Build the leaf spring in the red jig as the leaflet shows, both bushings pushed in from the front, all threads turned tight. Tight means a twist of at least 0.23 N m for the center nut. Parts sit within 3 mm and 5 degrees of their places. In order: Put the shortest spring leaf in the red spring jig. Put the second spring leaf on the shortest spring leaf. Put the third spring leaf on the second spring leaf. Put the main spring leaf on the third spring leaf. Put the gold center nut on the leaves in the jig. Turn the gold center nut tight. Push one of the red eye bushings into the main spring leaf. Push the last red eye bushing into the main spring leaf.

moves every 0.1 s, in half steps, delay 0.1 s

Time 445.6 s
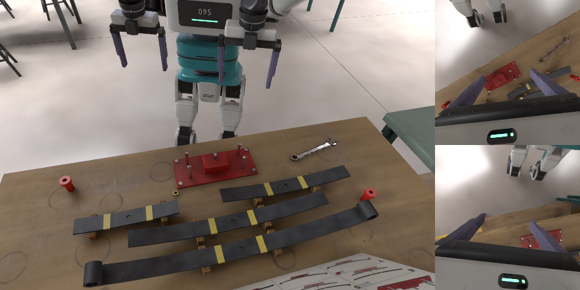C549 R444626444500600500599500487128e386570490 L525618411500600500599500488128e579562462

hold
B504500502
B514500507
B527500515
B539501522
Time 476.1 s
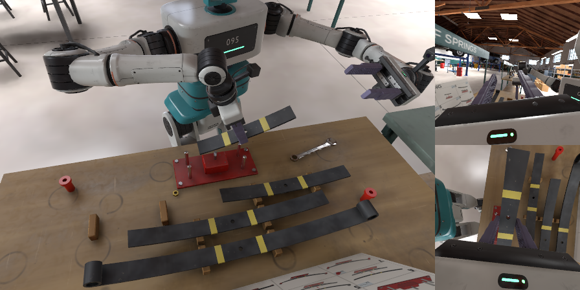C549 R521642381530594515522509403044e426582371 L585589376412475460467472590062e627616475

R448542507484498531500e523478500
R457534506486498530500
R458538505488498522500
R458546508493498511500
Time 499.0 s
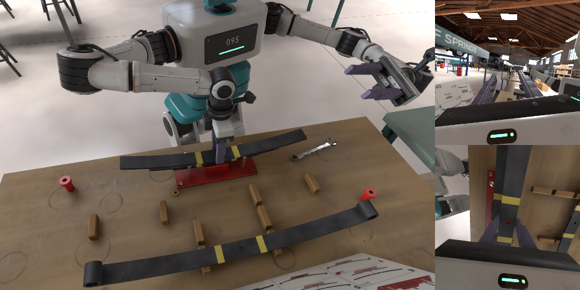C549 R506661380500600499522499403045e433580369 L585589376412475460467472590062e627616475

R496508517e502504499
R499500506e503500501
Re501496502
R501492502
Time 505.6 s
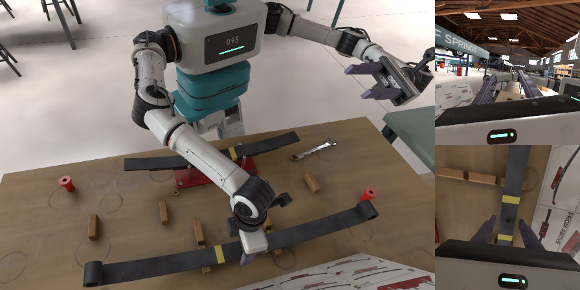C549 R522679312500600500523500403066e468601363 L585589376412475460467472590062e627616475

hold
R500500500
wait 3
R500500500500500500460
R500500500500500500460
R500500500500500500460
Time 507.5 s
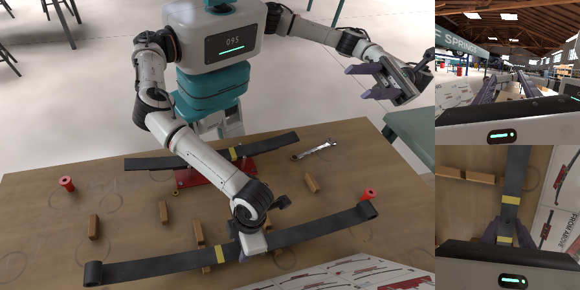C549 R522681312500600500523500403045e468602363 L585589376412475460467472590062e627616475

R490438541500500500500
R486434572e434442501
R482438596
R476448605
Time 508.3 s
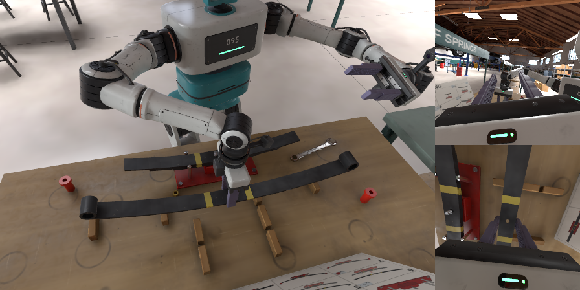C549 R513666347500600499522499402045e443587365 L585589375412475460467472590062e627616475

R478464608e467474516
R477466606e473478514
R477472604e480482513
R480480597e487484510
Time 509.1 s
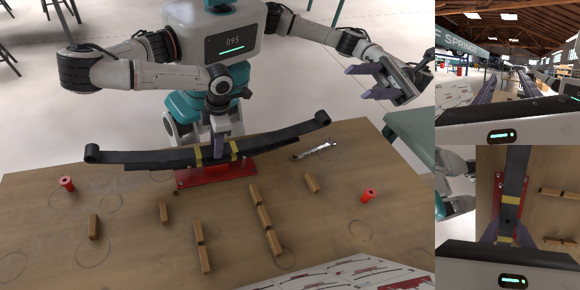C549 R505663385500600500523500403045e433580369 L585589375412475460467472590062e627616475

Re503498501
hold
R501488502
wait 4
R501488502
hold
hold
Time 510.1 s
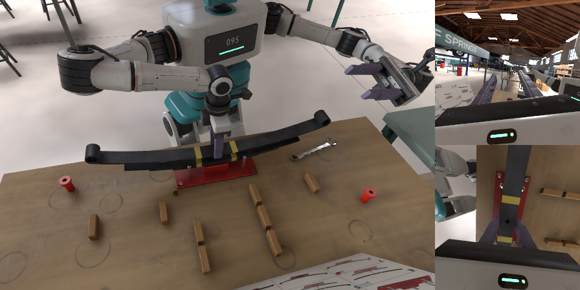C549 R505664385500600500523500403045e433581369 L585589375412475460467472590062e627616475

hold
R499490503
R499494503
R500498500498500501500
R500498500
R500498500
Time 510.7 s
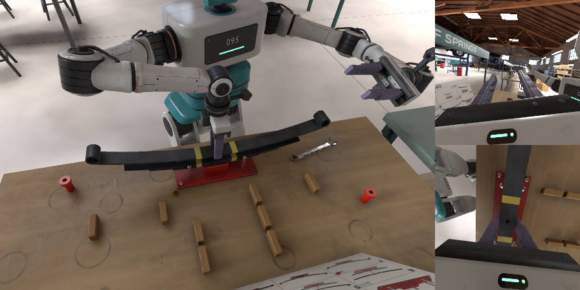C549 R505665385500600500522500403045e434581369 L585589375412475460467472590062e627616475

R501498502
R501498502
R501498502
R501498502
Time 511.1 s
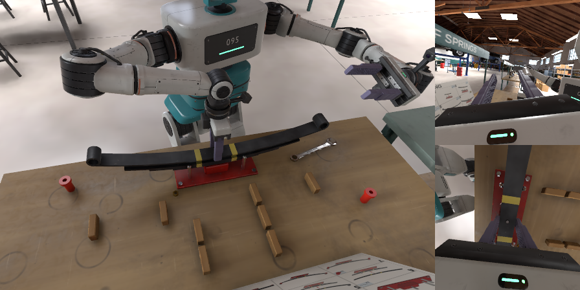C549 R505667385500600500523500403045e434582368 L585589375412475460467472590062e627616475

R501498502
R501498502
R501498502e503498501
R501496502e501496502
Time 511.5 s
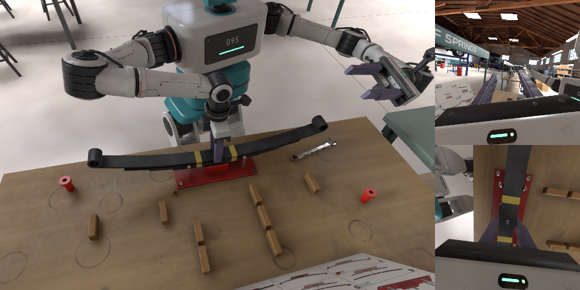C549 R505670385500600500523500403045e435583368 L585589375412475460467472590062e627616475

R501494502e503498501
R501494502e506496501
Re503498501
hold
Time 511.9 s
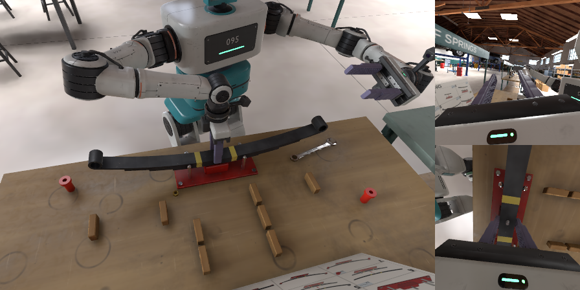C549 R505670385500600499523499403045e435583368 L585589375412475460467472590062e627616475

hold
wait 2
R501488502500500500500
hold
hold
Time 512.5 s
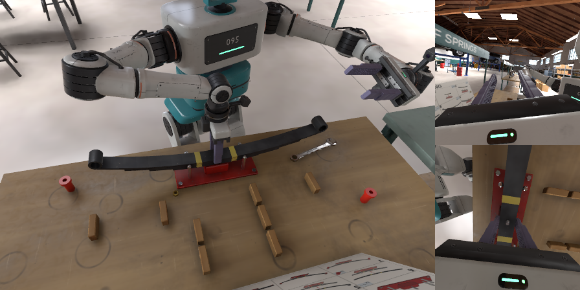C549 R505670385500600499523499403045e435583368 L585589375412475460467472590062e627616475

hold
R501500502500500500521
hold
hold
R498500501
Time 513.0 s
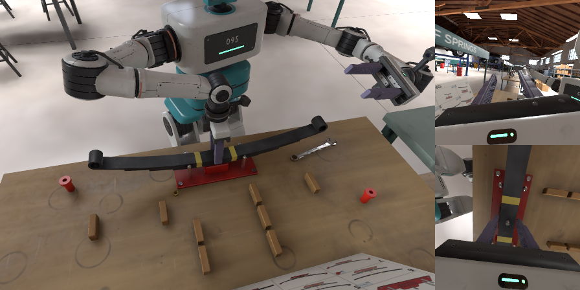C549 R506670385501600499523499403062e435583368 L585589376412475460467472590062e627616475

hold
hold
hold
hold
hold
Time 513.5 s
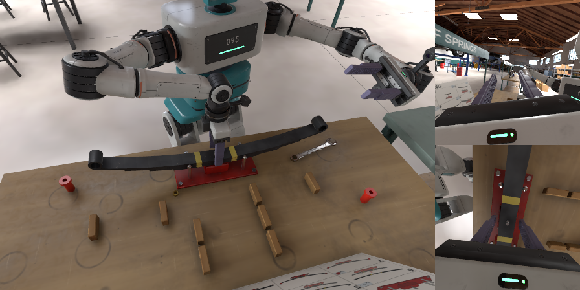C549 R505670385500600499523499403066e435583368 L585589376412475460467472590062e627616475

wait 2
R499502498
hold
R500500500
hold
R500498500
R499484498
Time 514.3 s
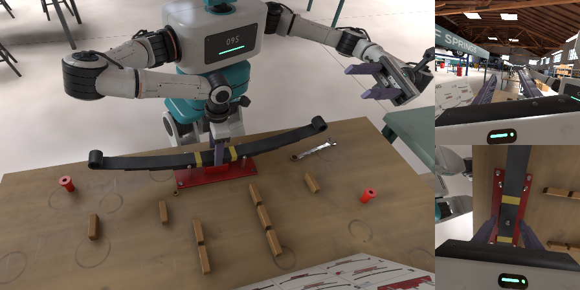C549 R505670385500600499523499403066e434584368 L585589376412475460467472590062e627616475

R496464498500498500472
R485458488500486500500
R475464478501468502500
R459476464501444502500
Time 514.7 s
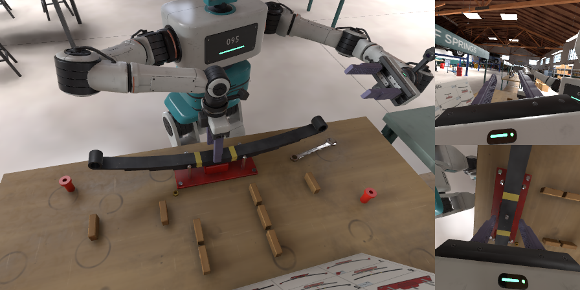C549 R503663383500600499530499405057e431582369 L585589376412475460467472590062e627616475

R444486452500422500500e433524521
R437492448500410500500e430528525
R435494444500406500500e436534526
R439498448501408502500e447530524
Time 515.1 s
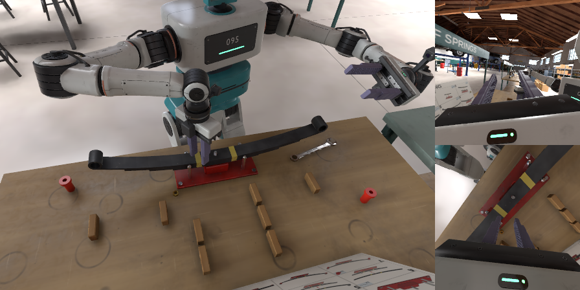C549 R490660373501600500579499439038e417587374 L585589376412475460467472590062e627616475

R446504456499408503500
R456514459498416501500
R462524465498430501500
R466540472498458501500
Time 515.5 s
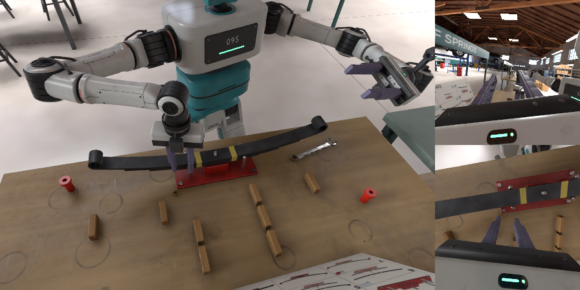C549 R479662363501600500600499499038e406594379 L585589376412475460467472590062e627616475

R472556478
R483556485
R493546493
R499528498
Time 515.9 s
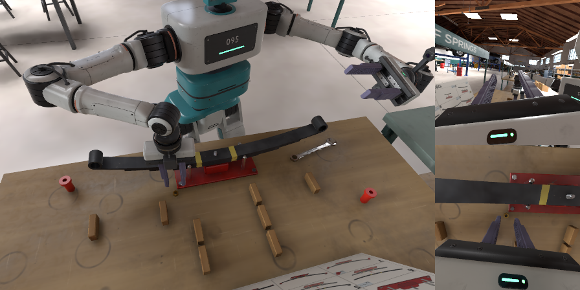C549 R474673359500600500599500512038e402600381 L585589376412475460467472590062e627616475

R500512500500500500500
R500504500
hold
hold
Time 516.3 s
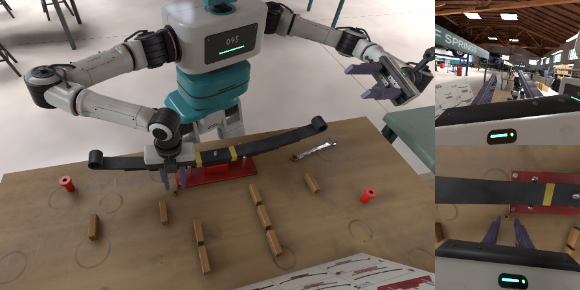C549 R474676359500600500599500512038e403600381 L585589376412475460467472590062e627616475

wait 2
R497516499
R496534498
R496538498e505500497
R499532498
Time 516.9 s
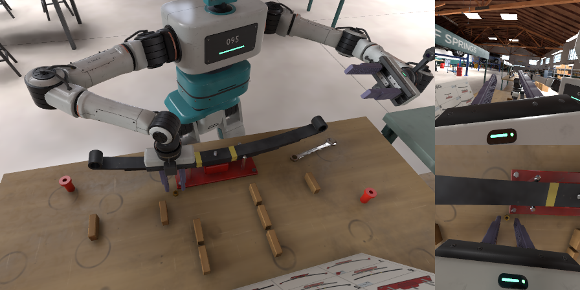C549 R473680358500600500599500512038e403601381 L585589376412475460467472590062e627616475

R500526500
R498522501
R500514500
hold
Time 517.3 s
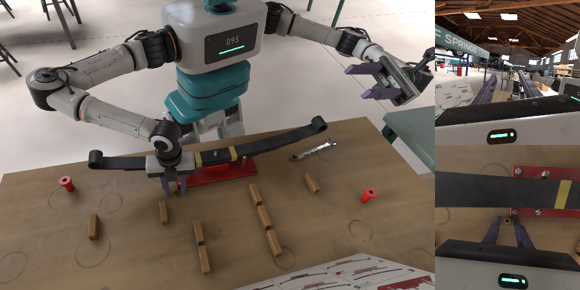C549 R473686358500600500599500512038e403602380 L585589376412475460467472590062e627616475

hold
R500500500
hold
hold
R500500500500500500462
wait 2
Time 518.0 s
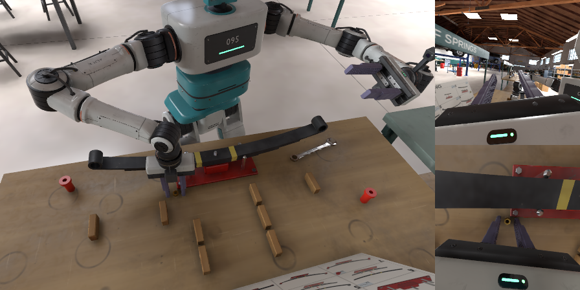C549 R473687358500600500599500512038e403602380 L585589376412475460467472590062e627616475

hold
hold
hold
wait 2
R501476502
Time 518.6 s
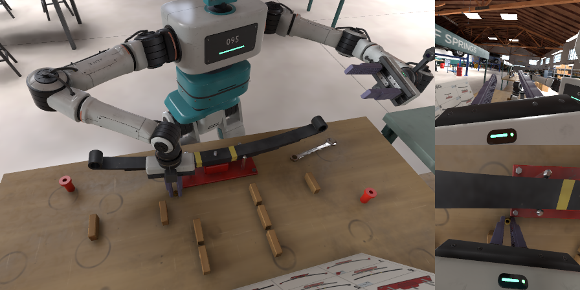C549 R473687358500600500599500512016e403602380 L585589376412475460467472590062e627616475

R504452502500496500500
R509436506500484500500
R516426514500468500500
R529418524501452502500
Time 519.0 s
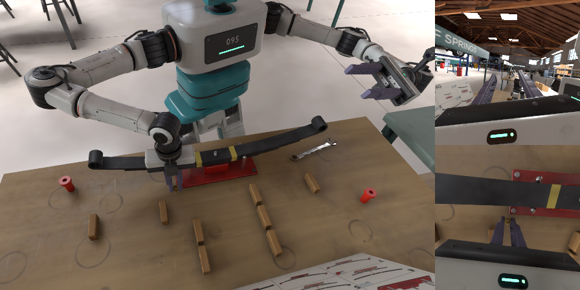C549 R474678359500600500599500517016e403600381 L585589376412475460467472590062e627616475

R543414535501438502500
R558424544500430500500e546452476
R569442554500428500500
R576466561500428500500
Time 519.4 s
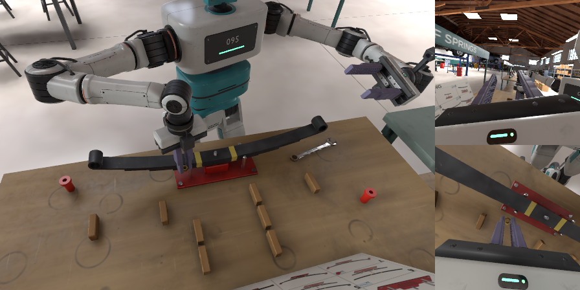C549 R483660366500600499581500558016e409593377 L585589376412475460467472590062e627616475

R581488565502430499500
R575506559502438499500e577474473
R563522548502450499500e572484479
R541532531502472499500
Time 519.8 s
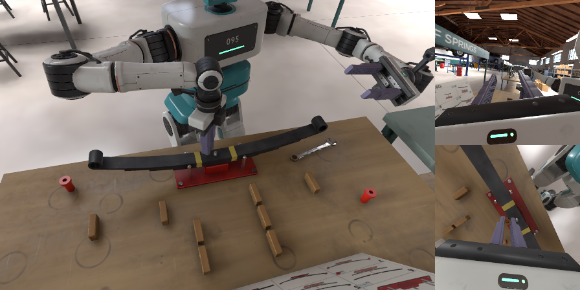C549 R500656380499600499541501591016e426585370 L585589376412475460467472590062e627616475

R521534515
R509524506
R504510502
hold
